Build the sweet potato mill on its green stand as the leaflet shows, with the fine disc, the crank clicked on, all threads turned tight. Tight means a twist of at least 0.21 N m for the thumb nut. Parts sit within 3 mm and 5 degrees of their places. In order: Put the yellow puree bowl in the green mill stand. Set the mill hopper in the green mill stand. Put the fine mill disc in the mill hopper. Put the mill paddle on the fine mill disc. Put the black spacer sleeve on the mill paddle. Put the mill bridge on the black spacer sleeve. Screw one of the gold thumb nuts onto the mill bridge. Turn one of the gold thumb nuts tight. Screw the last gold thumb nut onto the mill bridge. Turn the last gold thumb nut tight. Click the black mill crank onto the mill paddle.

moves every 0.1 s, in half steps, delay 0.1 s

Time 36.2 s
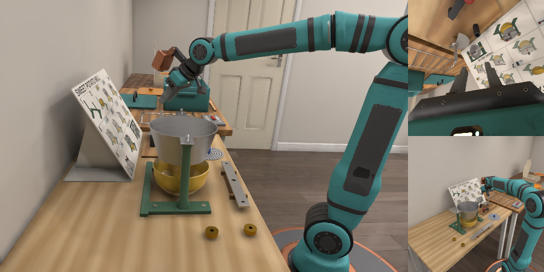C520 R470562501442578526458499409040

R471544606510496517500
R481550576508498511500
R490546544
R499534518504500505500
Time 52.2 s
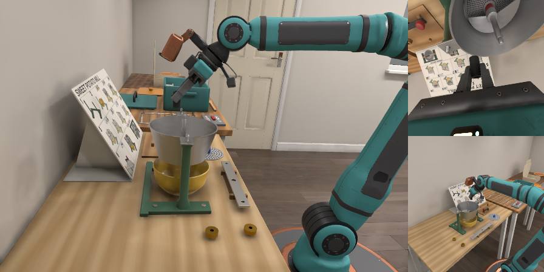C520 R485545441437578498505501400020

R534486425
R519506459
R507516485
R502514496
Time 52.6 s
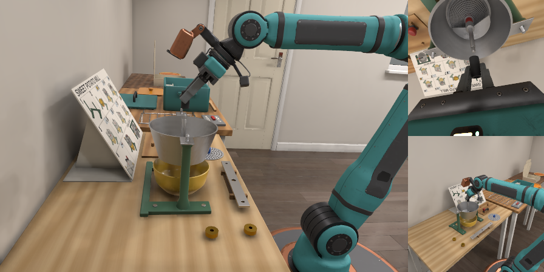C520 R490544429437578496507500400020

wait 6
R501498502
hold
hold
hold
R501504502
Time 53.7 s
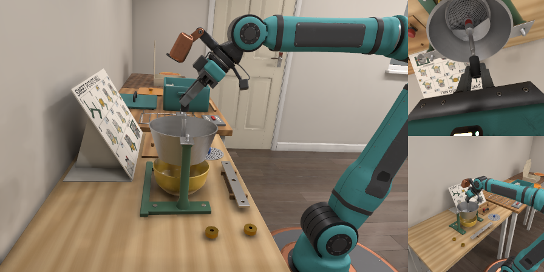C520 R490545429437578495507500400020

R501512502501500502500
R501522502
R502526499
R502526499
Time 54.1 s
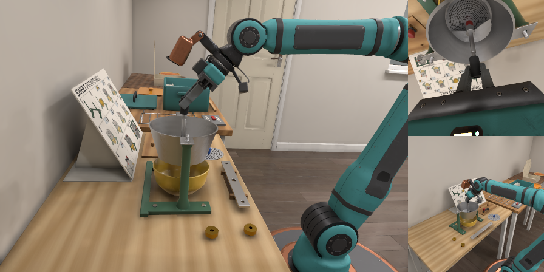C520 R490547429437577496507500400020

R503522500
R503514500
R503506500
hold
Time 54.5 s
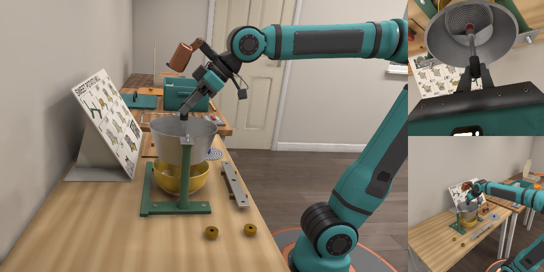C520 R490551429437577496507500400020

hold
R503506500
R503516500
R503534500
R500548500
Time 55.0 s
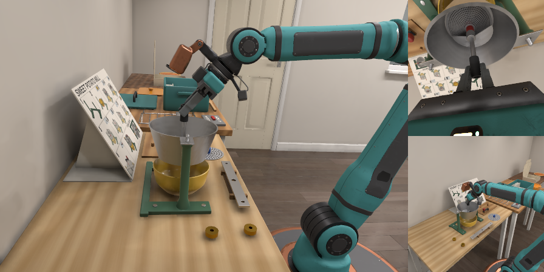C520 R490552429437577496507500400020

R500558500
R502562499
R502550499
R503536500
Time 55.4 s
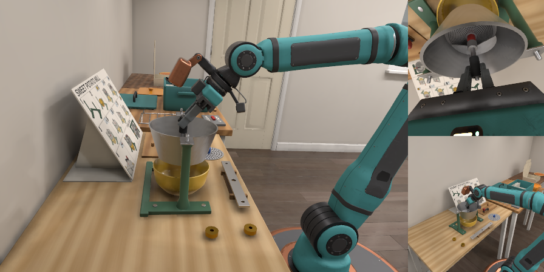C520 R490561429437577496507500400020

R503518500
R503508500
hold
hold
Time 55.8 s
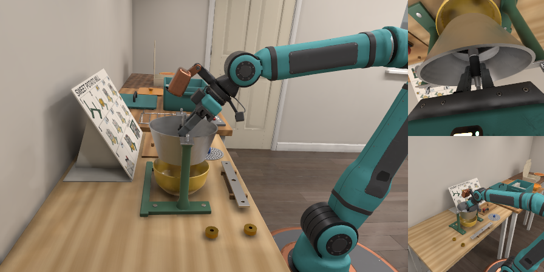C520 R490566429437577496507500400020

R500500500499500498526
hold
hold
R503498500
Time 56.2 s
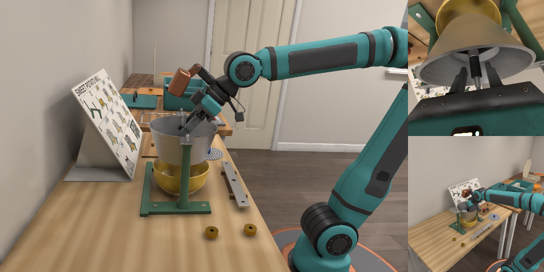C520 R490566429437578496507500400046

R503494500
R503484500
R503466500
R503436500
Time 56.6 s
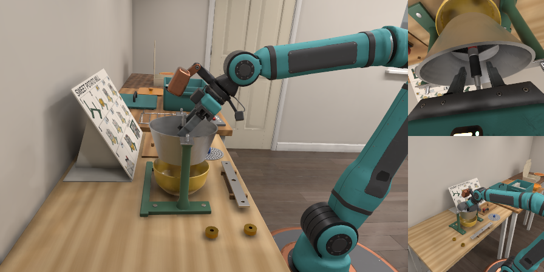C520 R490565429437578495507500400046

R506408501500504500506
R522404503501520502500
R543418508501538502500
R562452514501556502500
